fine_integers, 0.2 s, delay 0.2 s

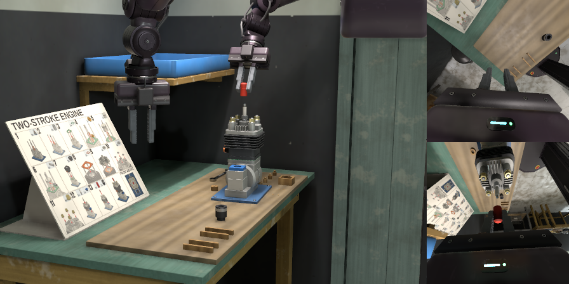R 445 -225 315, -2 58 -82, -100 -3 0, 18. L 523 252 245, 4 -6 -100, -79 -61 0, 26. Base. Camera -92 1473 475, 34 -92 -17, -94 -35 0
44464,-22465,31539,-19022,18396,6030,1794,52293,25195,24534,27857,-13759,990,2621,0,0,0

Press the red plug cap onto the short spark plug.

44259,-23344,30065,-19229,18313,6057,830,52321,25221,24514,27845,-13753,993,2621,1,-17,4
